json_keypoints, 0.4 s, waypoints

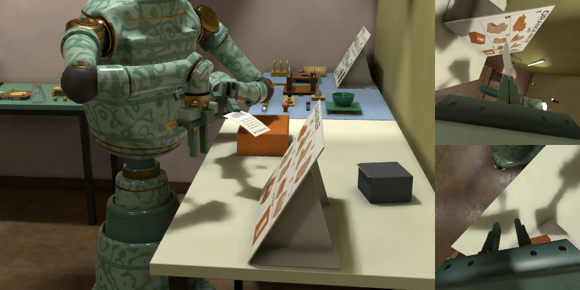R 417 -176 147, 0 0 -100, 1 100 0, 30. L 411 -9 218, 78 -61 -14, 18 0 98, 0. Base. Camera 1389 -1271 610, -61 74 -29, 77 63 -2
{"right": {"points": [417.0, -176.8, 266.9, 417.4, -201.7, 146.8, 417.6, -151.2, 146.9]}, "left": {"points": [316.9, 63.5, 234.4, 412.6, -9.3, 227.5, 409.1, -9.3, 207.7]}, "base": [0.0, 0.0, 0.000]}

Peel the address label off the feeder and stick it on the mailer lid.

{"right": {"points": [417.0, -176.7, 266.8, 417.4, -201.5, 146.7, 417.5, -151.1, 146.9]}, "left": {"points": [322.9, 51.8, 246.8, 415.2, -25.2, 240.1, 411.7, -25.1, 220.4]}, "base": [-0.1, 0.0, 0.000]}
